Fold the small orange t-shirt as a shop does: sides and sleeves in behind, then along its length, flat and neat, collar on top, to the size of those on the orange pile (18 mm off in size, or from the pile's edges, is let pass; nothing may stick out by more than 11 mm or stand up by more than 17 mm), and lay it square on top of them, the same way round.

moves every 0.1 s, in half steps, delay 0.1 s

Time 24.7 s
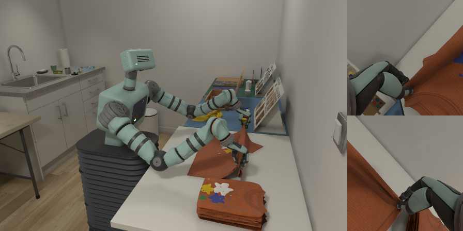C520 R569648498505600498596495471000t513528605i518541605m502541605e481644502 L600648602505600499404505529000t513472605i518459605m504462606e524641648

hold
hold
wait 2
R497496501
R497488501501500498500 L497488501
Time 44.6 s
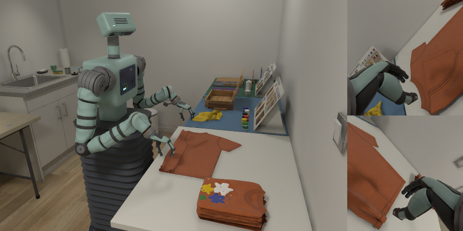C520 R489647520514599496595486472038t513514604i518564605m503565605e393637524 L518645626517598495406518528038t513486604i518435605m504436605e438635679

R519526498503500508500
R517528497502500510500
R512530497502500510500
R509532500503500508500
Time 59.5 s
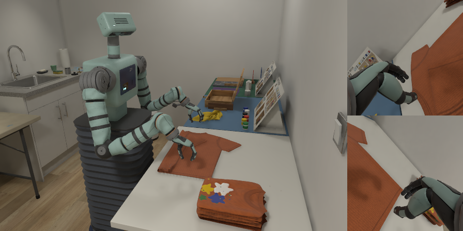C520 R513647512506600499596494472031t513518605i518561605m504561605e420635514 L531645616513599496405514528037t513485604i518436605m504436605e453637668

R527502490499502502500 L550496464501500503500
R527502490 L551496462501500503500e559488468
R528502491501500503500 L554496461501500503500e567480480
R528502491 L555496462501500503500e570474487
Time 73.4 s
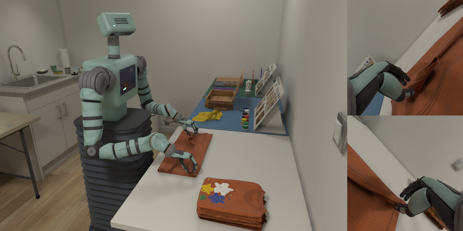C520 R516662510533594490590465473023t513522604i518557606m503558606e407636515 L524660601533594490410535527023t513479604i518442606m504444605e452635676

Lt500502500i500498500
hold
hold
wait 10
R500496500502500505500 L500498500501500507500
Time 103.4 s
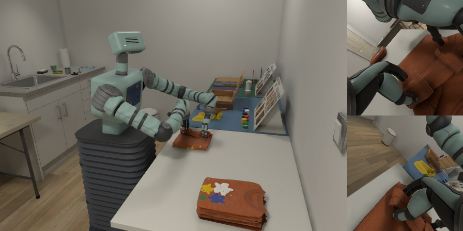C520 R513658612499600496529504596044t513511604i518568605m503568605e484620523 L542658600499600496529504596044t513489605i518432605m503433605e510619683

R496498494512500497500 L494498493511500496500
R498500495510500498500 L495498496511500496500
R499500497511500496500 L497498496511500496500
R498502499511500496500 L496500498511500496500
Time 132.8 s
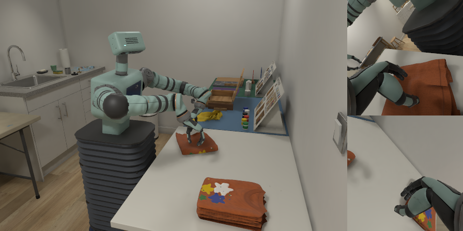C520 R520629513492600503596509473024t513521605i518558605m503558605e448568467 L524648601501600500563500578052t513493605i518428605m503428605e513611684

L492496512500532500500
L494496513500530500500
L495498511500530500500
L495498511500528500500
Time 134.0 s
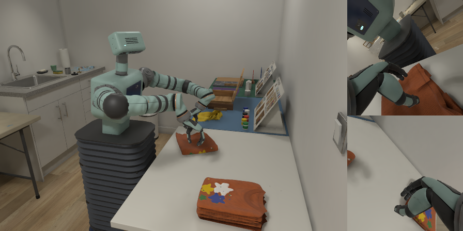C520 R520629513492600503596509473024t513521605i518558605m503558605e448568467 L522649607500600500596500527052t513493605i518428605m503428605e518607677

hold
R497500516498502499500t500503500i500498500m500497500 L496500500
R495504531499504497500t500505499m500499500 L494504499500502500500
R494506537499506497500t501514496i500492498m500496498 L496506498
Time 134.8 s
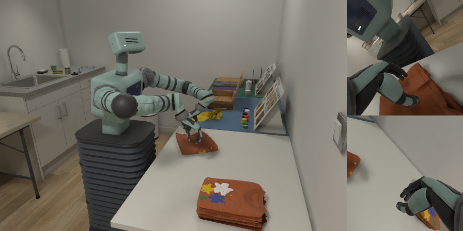C520 R519631523494600502595506468012t513529603i518553605m503554605e456570471 L521651606500600500597500525052t513493605i518428605m503428605e518609676

R492520554499508497500 L493510497500504500500
R492524556498508495500 L495512497500504500500
R491526558498510495500 L495512497500504500500
R491528558499510497500 L495512497500504500500
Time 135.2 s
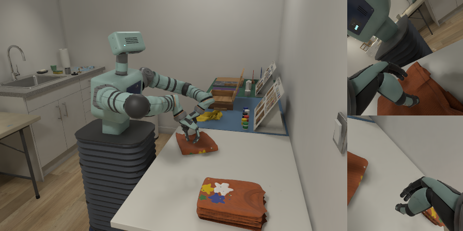C520 R518636535497600501593503463017t512525605i518554605m503555605e466573477 L520654605500600501598500522052t513493605i518428605m503428605e518611674

R491530558499508497500 L496512500498504499500
R490530555497508496500 L497512501498504499500
R490530555499510497500 L496512498
R491534553501508498500 L496512498500502500500
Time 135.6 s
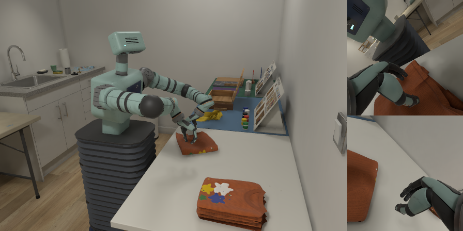C520 R516644547499600500590501456018t512524605i518554605m503555605e478577488 L519657605500600500598500519052t513493605i518428605m503428605e517613673

R491534549501506498500 L496512500
R491532542500506500500 L497510501
R492534532500506500500 L498508499501502498500
R495532520 L498508499
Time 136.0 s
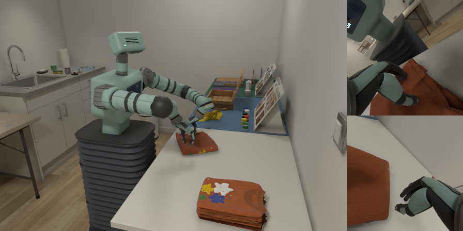C520 R514652558500600500587500451018t512524605i518554605m503555605e486582500 L519660605500600500598500518052t513493605i518428605m503428605e516615673

R497530512500502500500 L498506499
R497532505 L496506498
R496530503 L496504498
R497516501 L498502499
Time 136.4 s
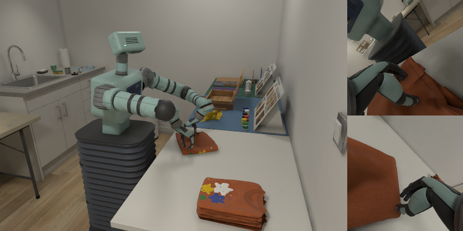C520 R514660561500600499586500449018t512524605i518554605m503555605e488588505 L519662605500600500599500517052t513493605i518428605m503428605e516616672

hold
hold
hold
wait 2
R497498496
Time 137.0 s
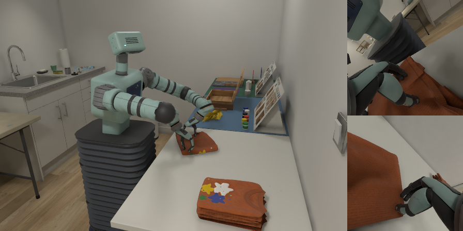C520 R514662561500600500586500449018t512524605i518554605m503555605e488590505 L519663605500600500599500517052t513493605i518428605m503428605e516617672

hold
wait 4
R497498501 L497498501
R497500501 L497500501
R498502499 L498500499
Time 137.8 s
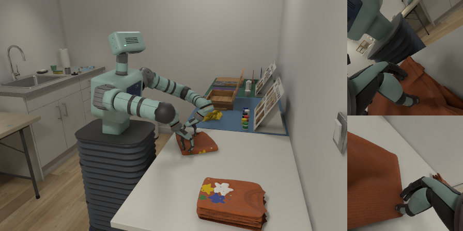C520 R514662561500600500586500449018t512524605i518554605m503555605e488590505 L519663605500600500599500517052t513493605i518428605m503428605e516617672

R498502499 L498500499
L498500499
R498500499 L498500499
L497500501
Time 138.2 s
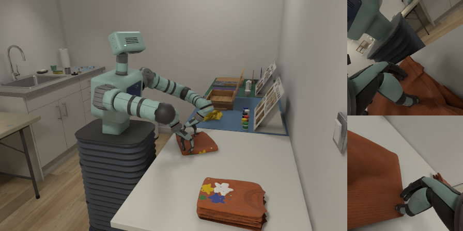C520 R514663561500600500586500449018t512524605i518554605m503555605e488591505 L519664605500600500599500517052t513493605i518428605m503428605e516617672

L497500501
R497498501 L498500499
L498500499
R498500499 L498500499
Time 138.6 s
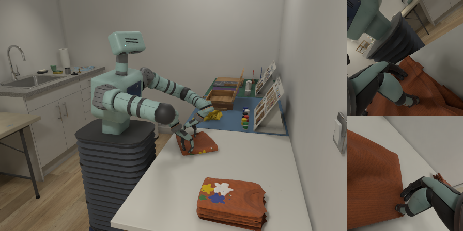C520 R514663561500600500586500449018t512524605i518554605m503555605e488591505 L519665605500600500599500517052t513493605i518428605m503428605e515618672

R498500499 L498502499
R498500499
R497500501 L497500501
R497500501
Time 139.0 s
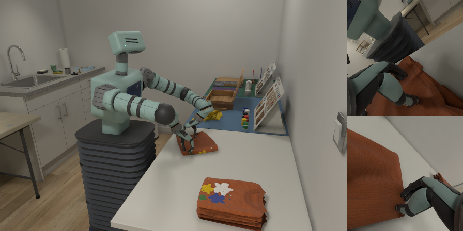C520 R514664561500600500586500449018t512524605i518554605m503555605e488591505 L519665605500600500599500517052t513493605i518428605m503428605e515618672

hold
R498498499t501500499
hold
Lt500506500i500494500m500494500
L498500499t500512500i500486500m500487500
Lt500516499i500483499m500479499
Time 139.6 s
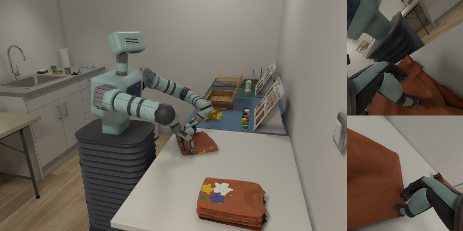C520 R514664561500600500586500449018t513524604i518554605m503555605e488592505 L519665605500600500599500517058t513496605i518425606m503425605e515618672

Rt500502500i500498500m500499500 Lt500512498i500485496m500479498
Rt500506499i500495499m500497499 Lt500509498i500488495m500483498
Rt501511498i500493498m500496499 Lt500505498i500496498
Rt500508498 L498500499t500504499i500501500
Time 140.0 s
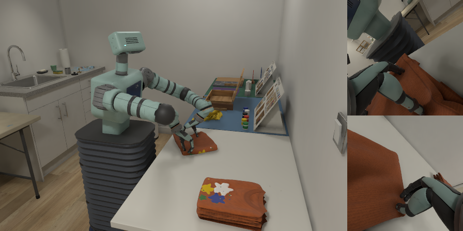C520 R514664561500600500586500449012t513527603i518551605m503553605e488592505 L519665605500600500599500517081t513510603i518409603m503404604e515618672

Rt500503500i500498500 Lm500499500
Rt499498501i500501501 L497500501m500501500
Rt500497501 Lm500503501
L498500499t500499500m500504501
Rt500498501m500499501 Lm500505501
Rt500498501i500501501m500500501 Li501497499m500506501
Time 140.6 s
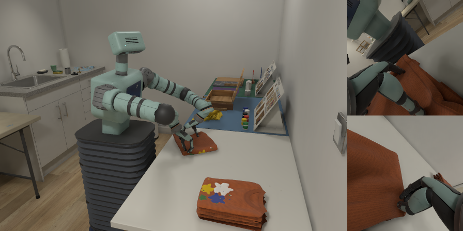C520 R514664561500600500586500449006t513531603i518549604m503551604e488592505 L519666605500600500599500517081t513513602i517413605m503404604e515618672

Lt499499500m500506501
Rm500499500 L500502500t499498500m500506501
Li500497498m500507501
Lt500497501i500497499
Lt500496502m500507502
Lm500507502
Lt500495501m500508502
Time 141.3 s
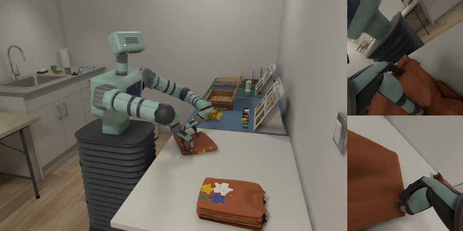C520 R514664561500600500586500449008t513529604i518549605m503550605e488592505 L519666605500600500599500517081t513511603i518410604m503408604e515618672

hold
Li500501501
Lm500507502
L499500502t500497501
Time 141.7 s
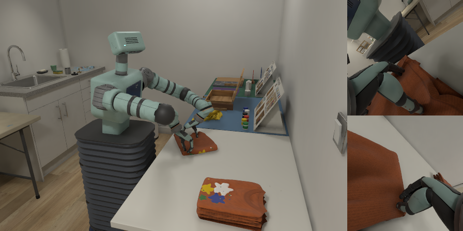C520 R514664561500600500586500449008t513529604i518549605m503550605e488592505 L519666604500600500599500517081t513508603i518409604m503410605e515618672

hold
Lt501498500
hold
Lt501500499
hold
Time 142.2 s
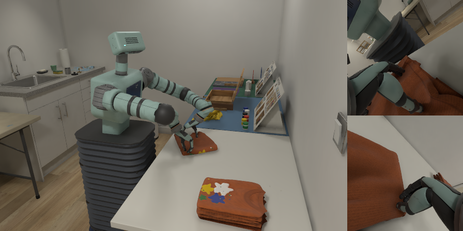C520 R514664561500600500586500449008t513529604i518549605m503550605e488592505 L519666605500600500599500517081t513506604i518410604m503411606e515618672

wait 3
Lm501506500
Lm501505500
hold
hold
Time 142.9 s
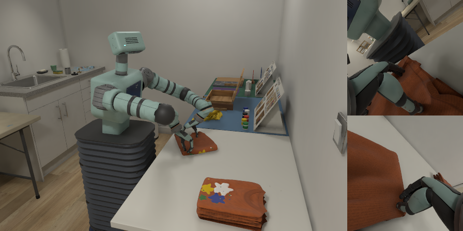C520 R514664561500600500586500449008t513529604i518549605m503550605e488592505 L519666605500600500599500517081t514506603i518410604m504412605e515618672

hold
Lm500503501
hold
Lt500499500
Lm500503501
hold
Lm500502501
hold
hold
Lm500502501
hold
hold
hold
Lm500501501
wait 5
Lm500501500
L498500499
hold
hold
L497502501m500500501
hold
Lm499500500
L498500499m499500500
Lm500499500
hold
hold
L497502501
hold
hold
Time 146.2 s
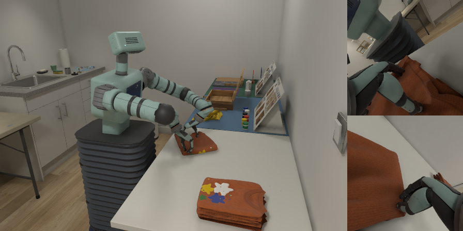C520 R514664561500600500586500449008t513529604i518549605m503550605e488592505 L519666605500600500599500517081t513506603i518410604m503411605e515618672

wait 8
Lm500499499
hold
Lm500499500
hold
Li500501500
hold
hold
R498500499
hold
R497500501
R497500501
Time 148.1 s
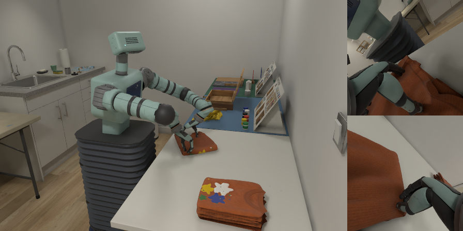C520 R514664561500600500586500449008t513529604i518549605m503549605e488592505 L519666605500600500599500517081t513506603i518411604m503410605e515618672

R498500499 Lm501499501
R498500499
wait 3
Lm500500501
hold
Lm500501500
R498500499
hold
hold
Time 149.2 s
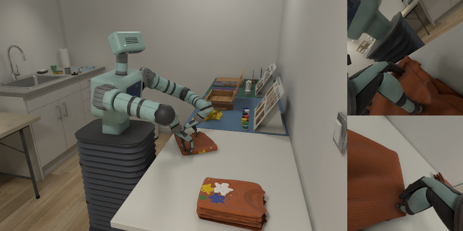C520 R514665561500600500586500449008t513529604i518549605m503549605e488592505 L519666605500600500599500517081t513506603i518411604m504410605e515618672

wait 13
Lm500501500
hold
hold
hold
Lm500501501
hold
hold
hold
hold
hold
hold
hold
hold
hold
R498500499 Lm500501501
hold
R497502501
hold
R498500499
hold
R499500497500498500500 L497502496
R503500493500496500500 L496502494501496498500
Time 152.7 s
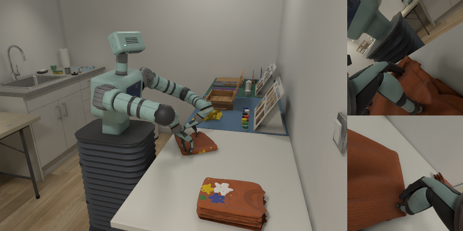C520 R514665561500600500586500449008t513529604i518549605m503549605e488592505 L519666605500600500599500517081t513506603i518411604m503410605e515618672

R505500489501494498500 L494500493501492498500
R506500487501492498500i500501500 L493500490501492498500
R508500488500490500500 L494502489501490498500m499501500
R509500486500490500500 L493502488501490498500
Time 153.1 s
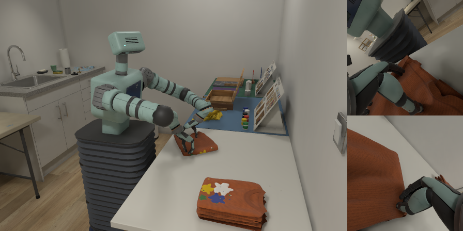C520 R515665559500600500589500454007t513528604i517548605m503549605e487592502 L518666603500600500598500522081t514506603i518411604m504410606e515619672

R511500485500490500500 L493500488501490498500m498501500
R511500485500488500500 L492500485500488500500
R512500484500488500500 L492502485500486500500
R512500484500486500500 L491500482501484498500
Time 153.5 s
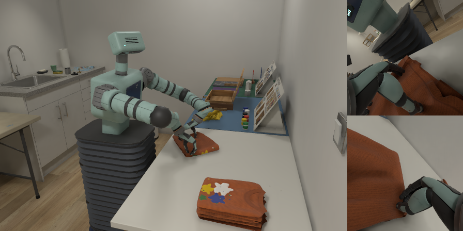C520 R518665557500600500592500462008t513528604i517548605m503549605e485592499 L517666600499600500595501530081t514506603i518411604m503411605e514620671

R513500482501484498500 L491500482501484498500
R515500483501484498500 L491502482501484498500
R516500481500484500500t499500500 L490500480501484498500
R517500482500484500500 L490500478501484498500m499500500
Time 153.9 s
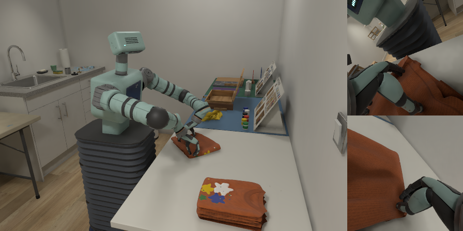C520 R521665553500600500596500473008t513528604i517548605m503549605e482591494 L515666597499600500591500541081t514506603i518411604m503411605e513622671

R517500482498484499500 L490502478501482498500
R517500482498482499500 L490502478498482499500m499499501
R517500483501482498500 L492500479498482499500
R516500485501484498500 L492500479501482498500
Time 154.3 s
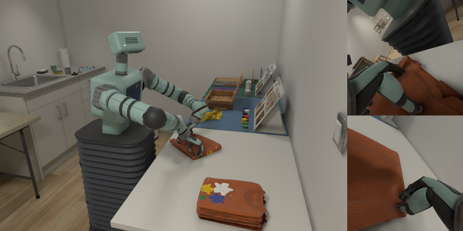C520 R525665550500600500599500485008t513528604i517548605m503549605e479590490 L514666592499600499585501553081t514506603i518411604m503410605e512623670

R516500485500484500500 L491502481501484498500
R516500485500484500500 L491502481501486498500
R515500487500486500500 L493500481501486498500
R514500489500488500500 L495502482501486498500m500501500
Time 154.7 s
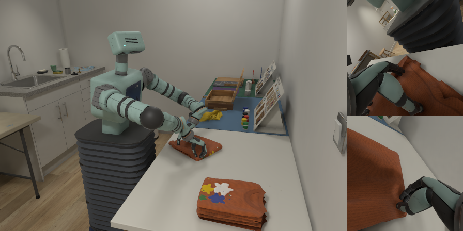C520 R529665547500600500600500497008t513528604i517548605m503549605e477588487 L512665588500600500578500562081t514506603i518411604m503410606e512625669

R513500491500488500500 L494502484500486500500
R511500492501488498500 L494500484500488500500
R511500492501490498500 L495502487501490498500
R509500491500492500500 L497502488503490499500
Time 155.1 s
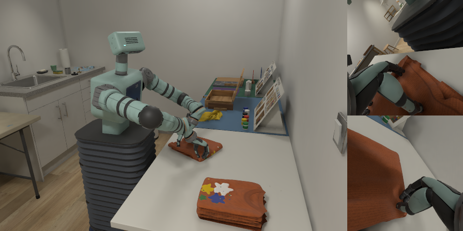C520 R531665546500600500600500506008t513528604i517548605m503549605e476587486 L511666584500600499572501569081t514506603i518411604m504410605e511626668

R508500493498492499500 L497500488503492499500t499500500
R507500494498492499500 L496502489501492498500
R506500496500494500500 L497502492m499500500
hold
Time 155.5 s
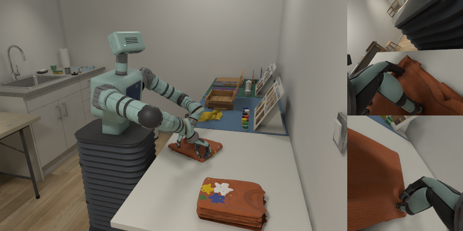C520 R533665545500600500599500512008t513528604i517548605m503549605e476586485 L511666582500600500568501573081t513506603i518411604m504411605e511627667

hold
R499500497
hold
hold
Lt501500500
hold
hold
Lm498500500
Lm498500501
hold
hold
hold
hold
Lm500501500
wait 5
Lt499500500
hold
R498498499 L498500499t499490503i500508501m500504500
R498492499t500498500i500504501m500503501 L498492499t500485502i500514501m500509500
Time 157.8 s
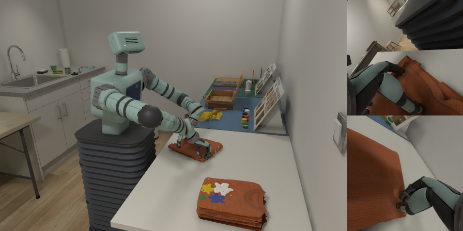C520 R534665544500600500599500513008t513528604i517548605m503549605e475586485 L511666582500600499568501573081t513507603i518411604m503410605e511627667

R498484499t500494500i500507501m500507501 L498484499t500484501i500516501m500513500
R500478500t500492500i500509500m500509500 L498480499i500514501m500513501
R500476500i500507500 L497478501t500493499i500513500m500512500
R497476501 L497478501t500493500i500512500m500512500
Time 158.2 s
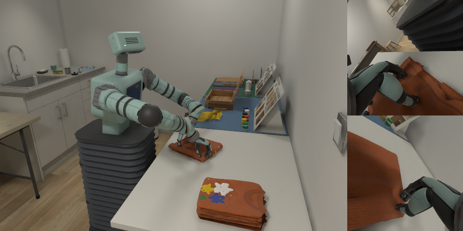C520 R534663544500600500599500513015t513525604i517553605m503553606e475584485 L511664582500600500568500573056t513492605i518426605m503421605e512626667

R496478503 L497478501t500491500i500505500m500512500
R497480501 L497480501i500505500m500512500
R498480499 L499480502500498500500t500496499i500506499m500502499
R498482499502504501500 L502480501502490501500t501484496i499515497m500505498
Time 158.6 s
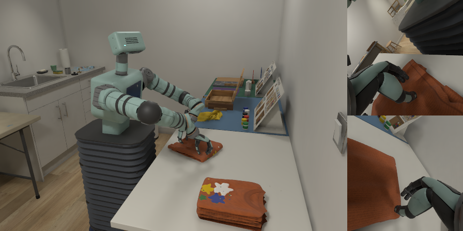C520 R533658544500600500599500513025t513520604i518558605m503558605e475581484 L511659582500600500568500573031t513482604i518438605m503437605e514623667

R498484499503508504500 L504480502504482500500t500501500i499500500m500501500
R498482499502512505500 L509478504504478500500t500493499i500503500m500505500
R498482499502514505500 L514478507504476500500t499506502i501494502m500500501
R499484497502512505500 L521476508504474500500m500501501
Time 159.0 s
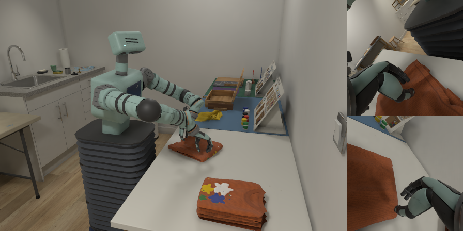C520 R534655544498600502600502507025t513520604i518558605m503558605e475579484 L512655582500600502559498581020t513476603i517445605m503441605e515620669

R500484496502512505500 L529476509504474500500i500496500
R501482494502514505500 L532476511506474501500
R499482493504514506500 L536476512506472501500
R498484495504514506500 L541478512504472500500
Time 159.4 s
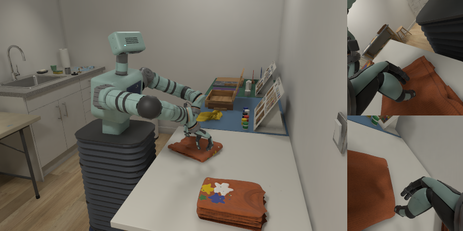C520 R534652543494600504600506497025t513520604i518558605m503558605e475576485 L518650584499600507541495591025t512479605i518442605m503442606e517616672

R498484495502516505500 L544478510504472500500
R501486494502516505500 L545480508506472501500e507486499
R501488494504514506500e507486510 L543482507507472499500
R500490496504514506500 L541484502507470499500
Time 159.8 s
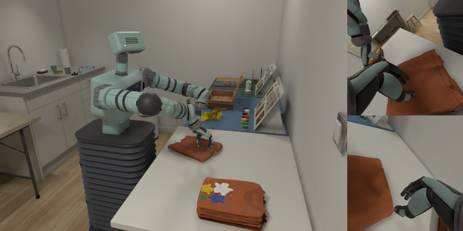C520 R534649542490599507598511485025t513520604i518558605m503558605e475573485 L528646587496599510521491597025t512479605i518441605m503442606e518611674

R498492495503514508500 L538488498506470501500
R499494497504516506500 L532492493506470501500
R499496497504516506500 L527494489506470501500
R499496497504514506500 L526496486505470503500
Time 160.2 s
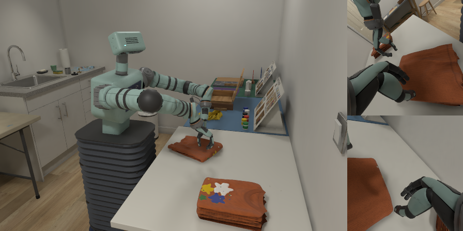C520 R534648541486598511596516476025t513520604i517558605m503558605e476571487 L536644587493599514501486599025t512480605i518441605m503442606e520607672

R498496499505516504500 L526498486506470505500
R498498499506516505500 L525498485506470505500
R498498499506514505500 L523498484507470503500
R498498499505514504500 L525500485507470503500
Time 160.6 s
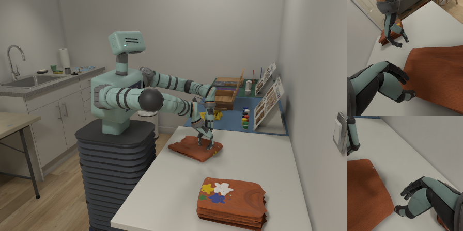C520 R534647540483597517591522464025t513520604i518558605m503558605e477570487 L543644583485597516476480595025t512480605i518441605m503442606e522605667

R498498499505516504500 L523500484506472505500
R500498500505514504500 L523500484505474504500
R500498500505514504500 L521502483505474503500
R498498499505514504500 L519502483505474503500
